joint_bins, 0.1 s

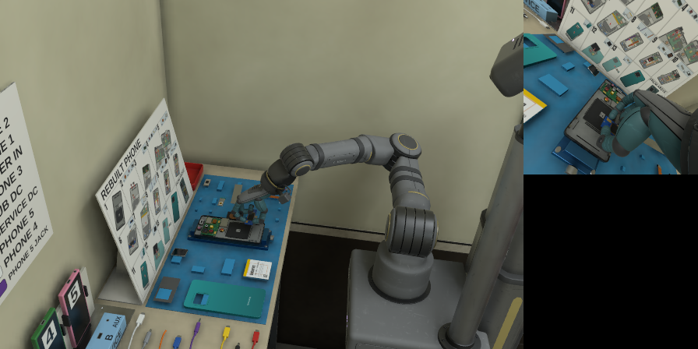R joints 93 83 107 130 86 -68 -132, 442 -60 48, 0 12 -99, 100 -6 -1, 8, tips 15 24 91, 15 52 92, 6 37 55. Torso joints 416. Base. Camera 265 979 928, 12 -81 -57, -99 -16 3

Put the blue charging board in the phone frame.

129 128 126 132 125 129 132 0 128 128 128 128 128 128 128 128 128 128 128 128 128
